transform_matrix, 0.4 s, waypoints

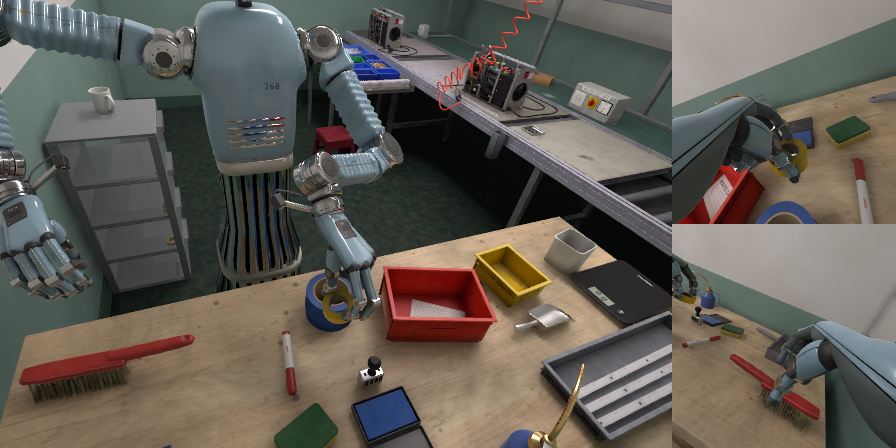R 428 -392 1081, 10 37 -93, 97 17 18, 51, tips 16 55 128, 25 123 128, 7 123 127, -12 124 122, -27 127 106. L 611 38 1058, 12 -25 -96, -94 -33 -3, 52, tips 16 -54 128, 26 -121 128, 6 -126 128, -10 -64 58, -22 -62 51. Camera 1003 -168 1596, -70 33 -63, 36 93 8
right matrix: -0.223 0.969 0.103 0.428 0.915 0.171 0.366 -0.392 0.337 0.176 -0.925 1.081; gripper: 0.051; thumb: 0.016 0.055 0.128; index: 0.025 0.123 0.128; middle: 0.007 0.123 0.127; ring: -0.012 0.124 0.122; little: -0.027 0.127 0.106
left matrix: 0.309 -0.943 0.121 0.611 -0.909 -0.330 -0.254 0.038 0.280 -0.031 -0.959 1.058; gripper: 0.052; thumb: 0.016 -0.054 0.128; index: 0.026 -0.121 0.128; middle: 0.006 -0.126 0.128; ring: -0.010 -0.064 0.058; little: -0.022 -0.062 0.051

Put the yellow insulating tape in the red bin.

right matrix: -0.222 0.970 0.103 0.428 0.915 0.171 0.365 -0.392 0.336 0.176 -0.925 1.081; gripper: 0.052; thumb: 0.016 0.055 0.127; index: 0.025 0.124 0.128
left matrix: 0.560 -0.810 0.176 0.620 -0.794 -0.585 -0.167 0.134 0.238 -0.046 -0.970 1.063; gripper: 0.037; thumb: 0.017 -0.070 0.126; index: 0.025 -0.112 0.127; middle: 0.006 -0.111 0.125; ring: -0.010 -0.065 0.058; little: -0.021 -0.062 0.051
